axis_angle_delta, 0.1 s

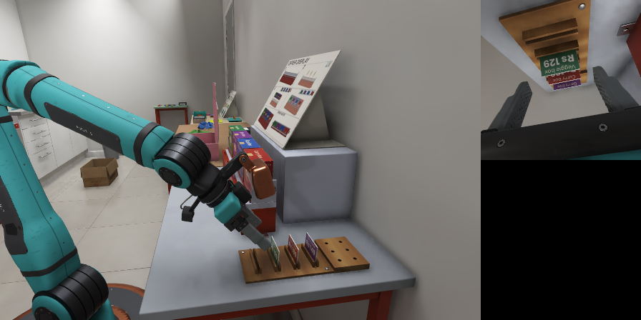R 561 -39 84, 64 14 -75, -22 98 0, 79. Camera 563 -544 399, -8 95 -29, 100 7 -2

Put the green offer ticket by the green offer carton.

position: 1.6 0.4 -1.9; rotation: 0.24 -0.97 0.01 0.5
